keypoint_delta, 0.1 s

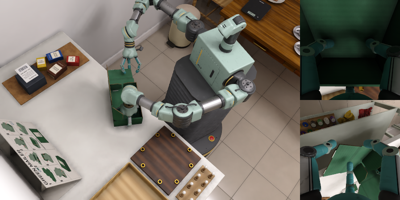R 46 1467 1044, 9 86 -51, 14 -52 -84, 69, tips 0 -43 147, 37 21 147, -37 21 147. L 43 1472 717, 1 100 -5, 76 3 65, 77, tips 0 47 146, 40 -25 145, -39 -23 147. Base. Camera 1489, 10 86 49, 99 -11 0

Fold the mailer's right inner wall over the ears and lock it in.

R503494478500497496498502504i501500500m500500500 L501514501498500490504498496t500498500i502500501m501501500 B500500500
